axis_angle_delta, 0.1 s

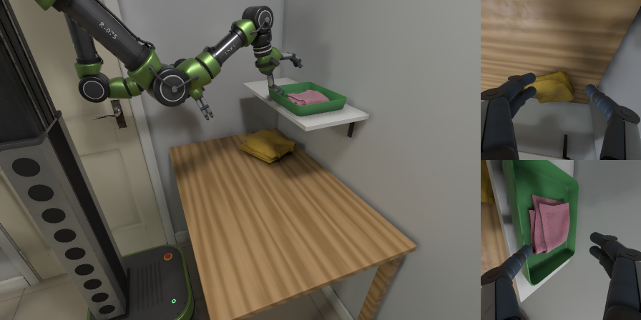R 737 -57 1226, 79 13 -60, 59 9 80, 90, tips 0 -54 146, 12 52 147, -12 53 147. L 485 258 1017, 36 -11 -92, 7 99 -9, 76, tips 0 47 146, 12 -46 147, -12 -46 146. Base. Camera 263 -887 1457, 27 81 -52, 94 -33 -3

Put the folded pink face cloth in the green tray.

right position: -2.3 -0.6 0.3; rotation: 0.13 -0.99 0.00 3.5; gripper: 11.0; thumb: 0.0 -1.0 0.0; index: 0.0 1.0 0.0; middle: 0.0 1.0 0.0
left position: 0.0 0.0 0.0; rotation: 0.27 -0.96 0.00 0.1; thumb: 0.0 0.0 0.0; index: 0.0 0.0 0.0; middle: 0.0 0.0 0.0
base: 0.0 0.0 0.0
